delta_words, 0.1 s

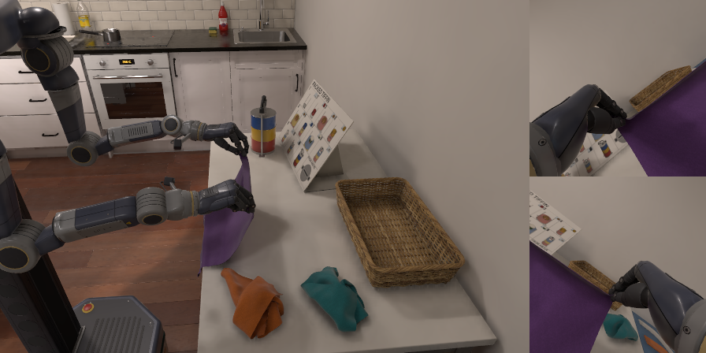R -40 576 725, 67 71 21, 68 -71 21, 0, tips 15 42 126, 24 48 125, 6 49 127, -10 43 56, -22 42 51. L -65 576 1005, 70 71 -11, -70 71 11, 0, tips 15 -40 125, 24 -48 125, 4 -49 126, -10 -43 56, -22 -41 51. Base. Camera 1604, 0 55 83, 100 0 0

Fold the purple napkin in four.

R right 5 down 15 near 1 tipaway 0t503526490i496489495m499488493r500500500l500500500 L right 5 down 15t503476490i496509497m501511494r500500500l500500500 B500500500
